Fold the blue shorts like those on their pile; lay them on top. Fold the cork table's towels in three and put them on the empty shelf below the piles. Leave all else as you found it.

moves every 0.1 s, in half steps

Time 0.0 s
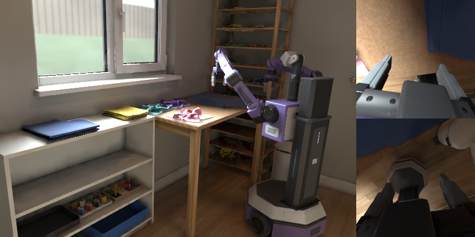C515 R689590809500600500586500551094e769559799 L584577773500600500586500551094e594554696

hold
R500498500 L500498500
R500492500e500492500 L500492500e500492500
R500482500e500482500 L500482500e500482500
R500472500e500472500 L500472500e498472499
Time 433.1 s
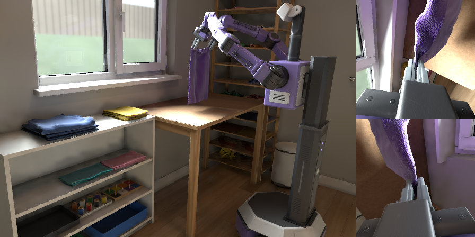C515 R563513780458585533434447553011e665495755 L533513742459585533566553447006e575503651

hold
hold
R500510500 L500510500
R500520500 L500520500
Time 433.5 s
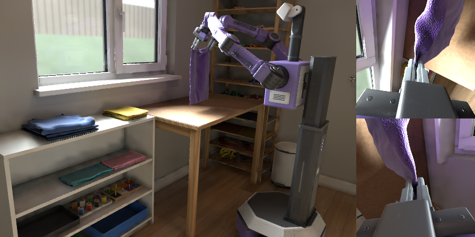C515 R563513780458585533434447553011e665495755 L533514742459585533566553447006e574503651

R500528500498500499500 L500528500498500499500
R500528500 L498528499
R500528500499500497500 L498528499
R503528497499502497500 L501528498499502497500
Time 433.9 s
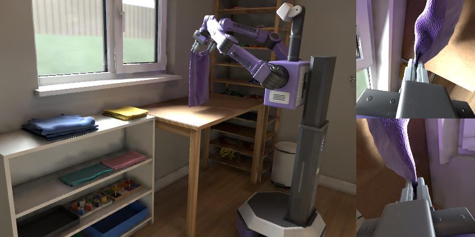C515 R563519781459585532433448553011e666496757 L532519742459585532567552447006e572504649

R515532487497502497500 L515532487497502497500
R529536478494500493500 L528534477496500494500
R539536471494500493500 L538536469494500493500e480506465
R542536469492500492500 L541536468492500492500e482508468
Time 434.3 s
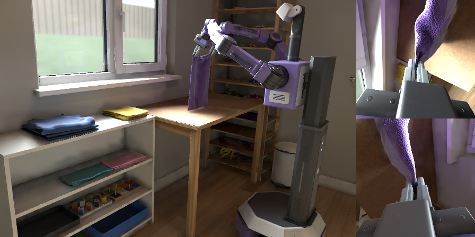C515 R567525777462587531432451555011e670495759 L536525739462587531568549446006e569505644

R541538468492500492500 L539538467492500492500
R538538469493500490500 L536540468492500492500
R538538469495500491500e528500517 L536540468492500492500
R540538470494500493500e528502517 L538540469493502490500
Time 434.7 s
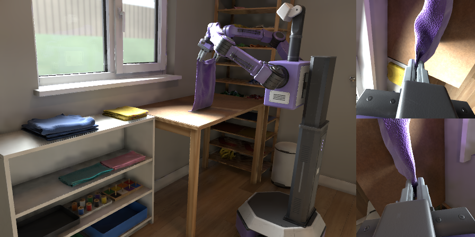C515 R575532772466590527430457557011e676493762 L544533733466590527570544444006e567506638

R540542470492500492500 L538540469495502491500
R537544471492500492500 L538546469494500493500
R537548471492500492500 L538548469492500492500
R537548471494500493500 L535548470492500492500
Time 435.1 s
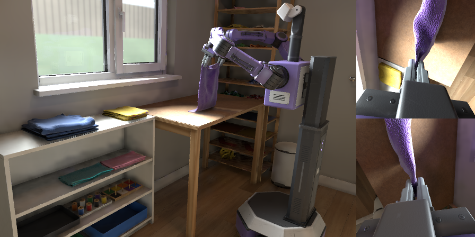C515 R582541766470593523428462558011e681494765 L551541727470592524572539442006e565507632

R537548471494500493500 L537546471492500492500e489512480
R537548471494500493500 L537548471492500492500
R537548471495500491500 L538548469493500490500
R537548471493500490500e514508513 L535550470493500490500
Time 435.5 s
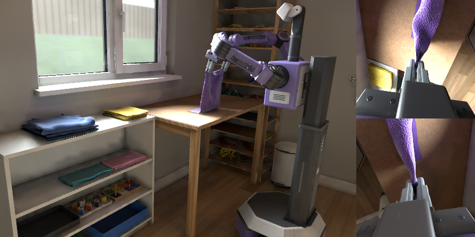C515 R589550761474594521426467559011e685494766 L558550722474595520574533441006e563509628

R536548468492500492500 L535548470494500493500
R538548469492500492500 L535548470494500493500
R537548471494500493500 L537548471494500493500
R537548471494500493500 L538548469493500490500
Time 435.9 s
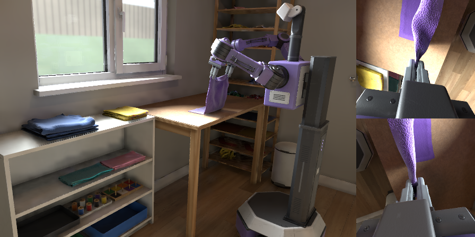C515 R596559755479596517425473560011e687495768 L564559716478596517575528440006e562511624

R537550471494500493500 L537550471493500490500e490518487
R536552472493500490500 L535552470493500490500e490520489
R536552472493500490500 L535552472492500492500e491520491
R536552472493500490500 L535552470491500491500
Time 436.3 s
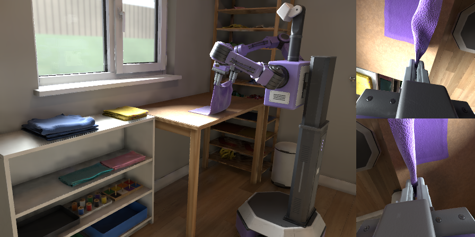C515 R602568750484598513424480561011e688496770 L571568711483598513576521439006e560514622

R536552472492500492500 L535552470491500490500
R536552472492500492500e499516513 L535552470493500490500
R535552472492500492500 L535552472493500490500
R535552472492500492500 L535552472492500492500
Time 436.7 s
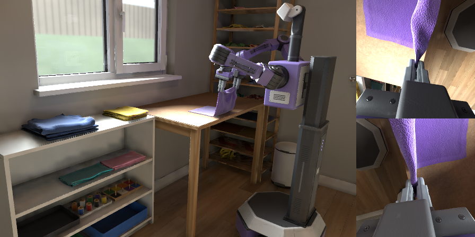C515 R609578745489599508423486562011e689498772 L578578705489599509577514438006e559517621

R536550472492500492500 L535552470492500492500
R537552471494500493500 L536552468494500493500e492524494
R540552470494500493500 L536552468494500493500
R538552469496500494500 L537552471495500491500
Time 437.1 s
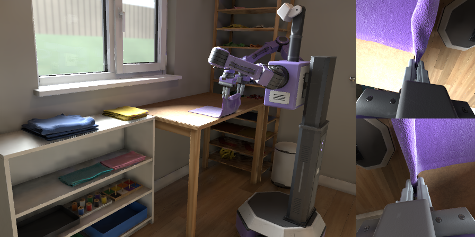C515 R616588739494600505422492563011e688500773 L584588700493600505578508438006e558521620

R537550471494500493500e490514509 L537552471494500493500
R537552471494500493500e487516510 L538552469494500493500
R538552469494500493500e485518509 L536552468494502493500
R537550471496500494500 L535550470494500493500
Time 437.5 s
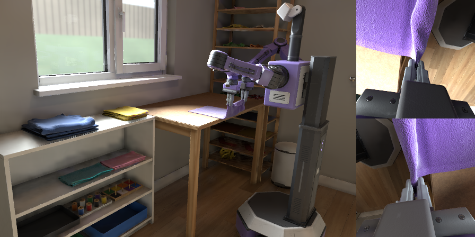C515 R623598734498600501422498563011e685503774 L591598694498600502578503438006e556524620

R534540473496500494500 L532542473494500493500
R529532478494500493500 L530532476494500493500
R527526479494500493500 L527524479494500493500
R524524480494500493500 L524524480492500492500e494520499
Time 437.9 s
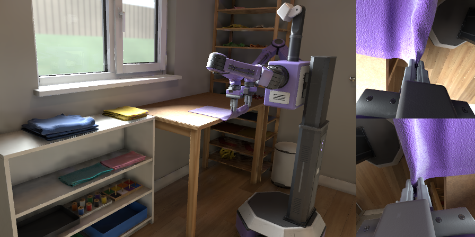C515 R629605729503600498422503563011e683505775 L597605689502600498578498438006e556527620

R524524480494500493500 L524524480493500490500e496520500
R524524480494500493500 L524524480495500491500e497516501
R523520482494500493500 L523520482494500493500e498510504
R521514483495500496500 L521514483496500494500
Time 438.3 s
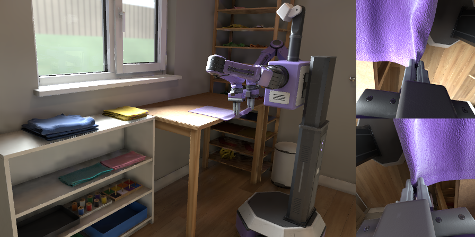C515 R633609725507600495422509563011e681507775 L601609686507600495578491438006e555530621

R520510485495500496500 L521510483495500496500
R517508486497500497500 L518508484497500497500
R511506490 L511506490497500497500
hold
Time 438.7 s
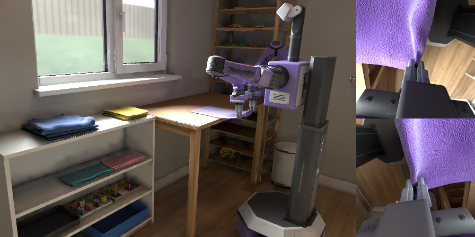C515 R637611723509599493423512562011e680507775 L605611683509599493578488438006e555531621

hold
hold
hold
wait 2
R495486507498500499500 L494486504
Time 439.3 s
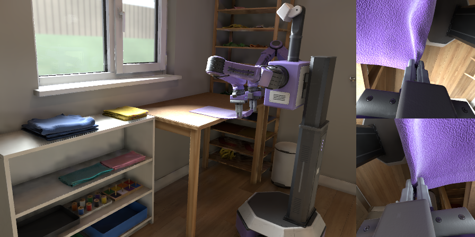C515 R637611723509599493423512562011e680508775 L605611683510599492578488438006e555531621

R487472514 L487472510498500499500
R483462519499498497500e521496507 L481462513
R480460520499498497500 L480462515497500497500
R474462524497500497500 L473462521496500494500
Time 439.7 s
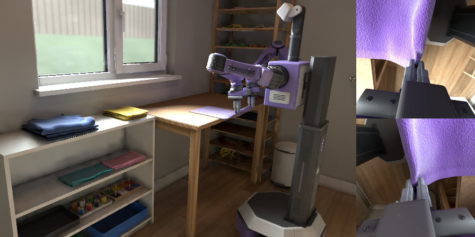C515 R634604726511599491422514562011e683507776 L601604686511599491577486438006e556528620

R465462528495500496500 L465462528494500493500e502492505
R462462531494500493500 L462462531494500493500e502494510
R461464533494500493500 L461466533494500493500e502494514
R461476533495500491500 L459476532494500493500e503494519
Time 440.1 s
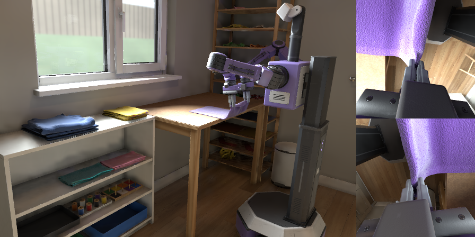C515 R626597732515598488423519561011e684507776 L594597691515598488577481439006e556526621

R460488535493500490500 L459488534492500492500e501500527
R459496534493500490500 L459496534491500490500e500504529
R459500534491500490500 L460500535491500490500e501508533
R464510532491500490500 L465508530491500490500e501514533
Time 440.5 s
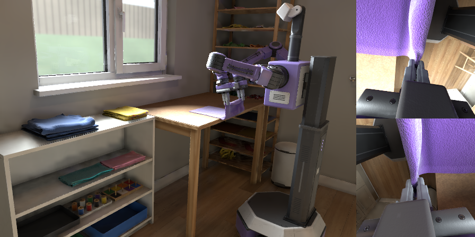C515 R619596738522596483425528560011e679509776 L587597698521596483575473440006e556526626

R468518527491500490500 L468518527491500490500
R472526525491500490500 L470526524491500490500
R472526525493500490500 L472528523491500490500
R472528525491500490500 L472526523491500490500
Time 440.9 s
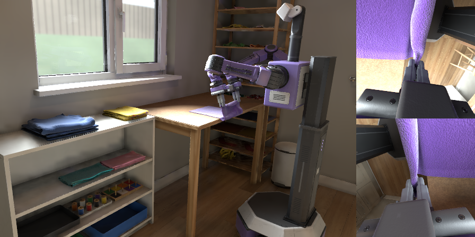C515 R613601743528593477427536558011e673515776 L581601702528593478573464442006e556530633

R472526523491500490500 L472526523491500490500
R477528518493500490500 L477526518491500490500
R483528514494500493500 L483528514493500490500
R486528511494500493500 L486528511492500492500
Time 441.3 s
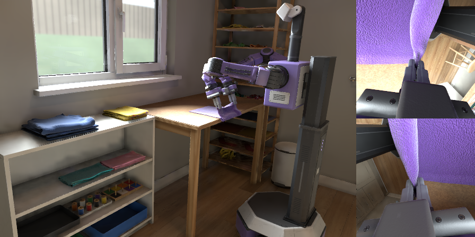C515 R609606746534590473429544556010e666520774 L577606706534590473570456444006e557534639

R487528510492500492500 L487528510492500492500
R487528510492500492500 L486528511492500492500
R486530511494500493500 L486530511493500490500e507532525
R486528511494500493500 L486530511495500491500
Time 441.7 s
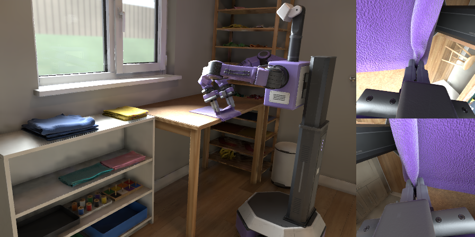C515 R607612748539587469432550554010e661526773 L574612708539586469568450446006e558538645

R487526510494502493518 L488528508494500493522
R492516508496500494500 L493516506
R498506504
R503498499 L502496501
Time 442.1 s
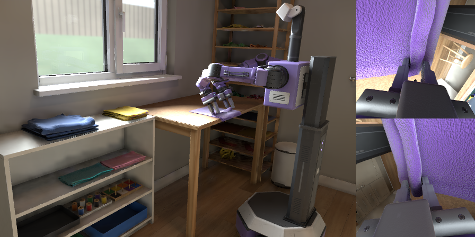C515 R605614750542584467434554552028e657531771 L573614709541585467566447447028e560542648

R500494500 L500494500
R488494508501500503500 L490494509
R474494519 L476494520502500501500
R466494527503500503500 L466494527
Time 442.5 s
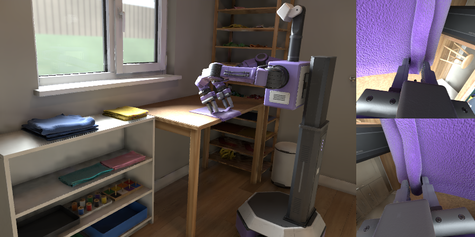C515 R602613751541585467433553553028e657531771 L570613711541585467567448447028e560541649

R465494530 L463492529503500503500
R465492528503500503500e482518487 L465492528
R469492526 L468492527503500503500
R479496517 L479496517
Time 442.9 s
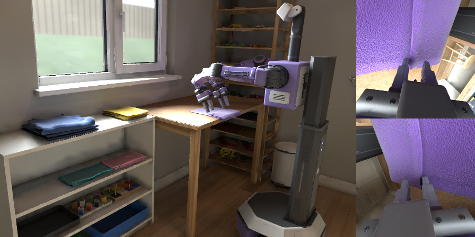C515 R596612757539586468432551553028e653534768 L564612716540586468567449446028e563542655

R490498509502500501500 L490498509
R497500501
hold
hold
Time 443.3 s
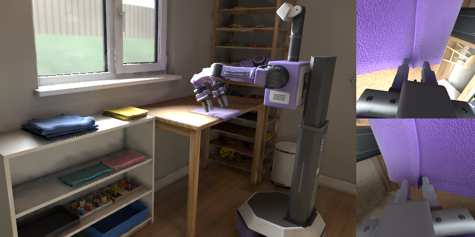C515 R595612757539586469432550554028e652534767 L563612716539586469567450446028e564542656

R485494515504500506506 L483494514506500507505
R469488530510502511511 L465488528510502513511
R456482540513502515500 L454482539512502516500e512498518
R456482540512502516506 L454482539512502516505
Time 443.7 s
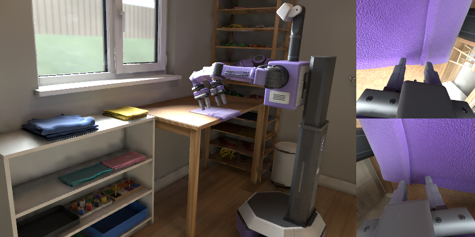C515 R590609762533591474430542557045e651534766 L557610722532591473570458443044e565541658

R456484540512502516500 L454484539513500515500
R456484540512502516505 L452484540513500515506
R456484540513500515500 L454484541512502516500
R459484539512500516500 L454484539512502516500
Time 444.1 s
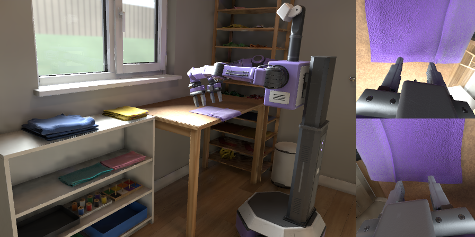C515 R581606770524595480426531560050e649534763 L548607729523595480573470439050e568541663

R463494534513500515500 L459492534514502517500
R468502532515502515500 L465502528513500515500
R472510529513500515500 L471510526513500515500
R472510529512500516500 L472512525513500515500
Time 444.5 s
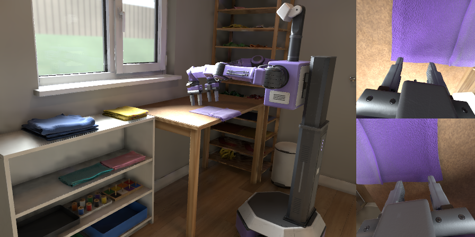C515 R575607776514598488424518563050e647534762 L542607734514598488576482437050e570541666

R474512530512500516500 L472512525512500516500
R474512528511500514500 L472510523511500514500
R483506519509500510500 L482506516509500510500
hold
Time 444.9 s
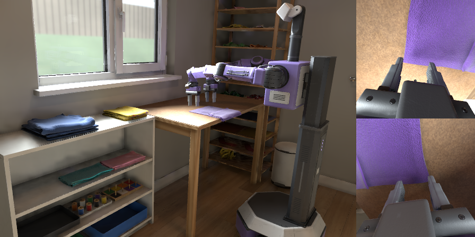C515 R571609780506600495423508563050e647535761 L537609738506600495577492436050e571542667

hold
hold
hold
R499518502 L498516499500498500500
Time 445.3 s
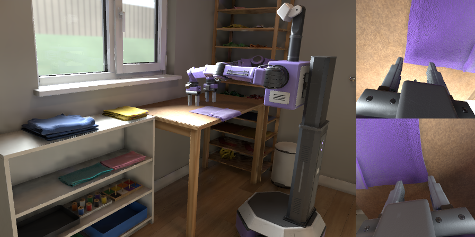C515 R571609780506600495423508563050e647535762 L537609738506600495577492436050e571541666

R498534505500498500500 L498532499
R498544505 L498546499500498500500
R495542507500498500500 L498544499500498500500
R497532503500498500500 L498534499
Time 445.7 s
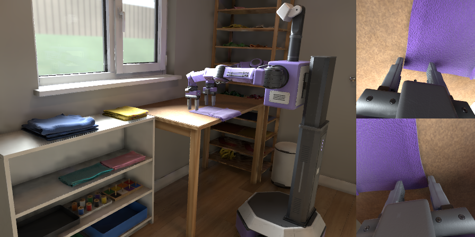C515 R571616781506600495422508563050e646540760 L537616738506600495578492437050e572545667

R498522499 L498520499
R500512500 L500512500
R500510500 L500510500
R500508500
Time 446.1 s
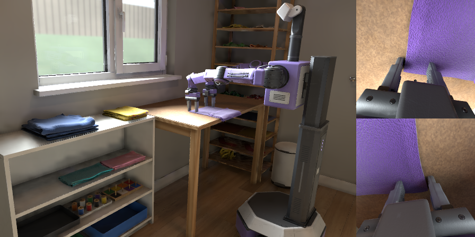C515 R571619781506600495422508562050e645542759 L537619738506600495578492438050e572547668

R501504498500500500493 L500504500500500500492
R503504497 L503504499e495506496
R506504496500500500490 L506504496500500500490e487504490
R506504496500500500493 L507502494
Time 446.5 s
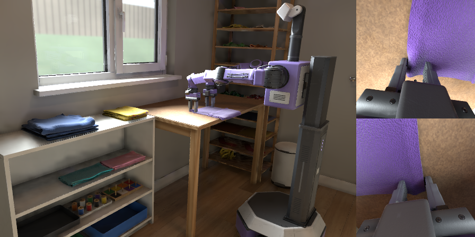C515 R571619781506600495422507562036e645541760 L537619737506600495578493438035e572547667

R507504494498500499490 L507502494500500500494
R507504494e509500510 L507502494
R507506494500500500493 L504504495501500498494
R507504494 L507504494
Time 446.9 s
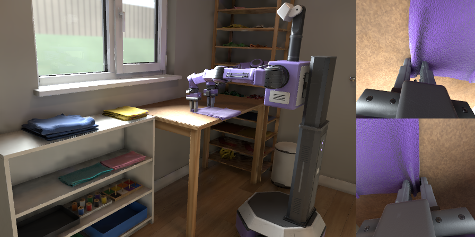C515 R572619780506600495422508562023e647540762 L538619736506600495578492438023e570546665

R507506494501500498493 L507504494500500500493
R507506494 L507504494
R507506494500500500493 L506504496500500500494
R507506494 L507504494
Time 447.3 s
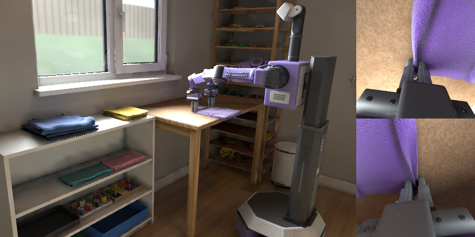C515 R573619779506600495422507562014e648539763 L539619735506600495578493438012e568545663

R510506493500500500493 L507506494498500499494
R510506493 L508504492
R510508493 L507506494
hold
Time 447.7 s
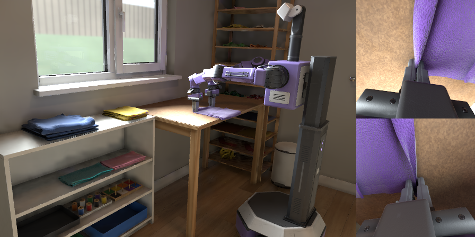C515 R574618778505600496422507562012e649537764 L541619735506600495578492438006e567544661

hold
hold
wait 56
R507496494 L504494495502500501500
R510484491502500501500 L507482494503500503500
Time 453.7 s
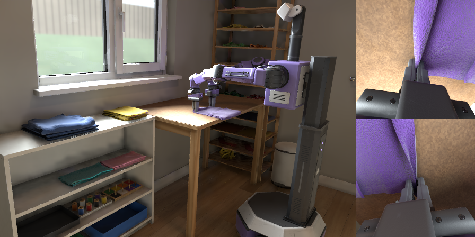C515 R575618778505600495422507562010e650536765 L541619734505600495578493438007e567544661

R510474491503500503495 L510472493505500504500
R509468491505500504495 L510468493505500504500
R509468491505500504500 L510466493503500503500
R510468491505500504500 L510466491503500503500
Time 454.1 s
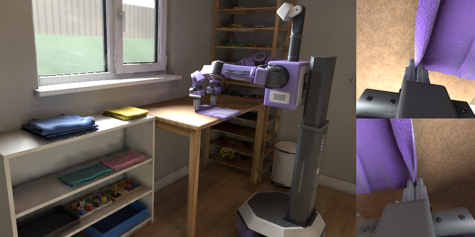C515 R577613776503600498422504562006e653529767 L543613733502600498578497437007e564538656

R517466486506500507500 L515466485504500506500e484474462
R527462479505500509500 L525464478508500508500
R530460472507500510500 L532462473509500510500
R533460471507500510500e544448513 L535460472509500510500
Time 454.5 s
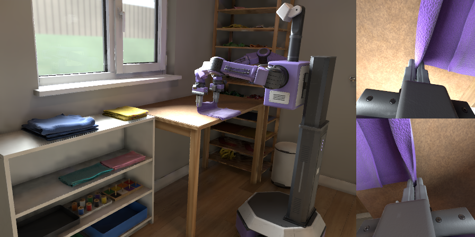C515 R581606773498600501422497563006e660520770 L547607730497600502578503437007e560532648

R533462471509500509500e544452509 L533462471507500510500
R533464471509500510500 L533464471508500508500
R536470468510498511500 L536470468509500510500
R542474464511498514500 L540474463511500514500
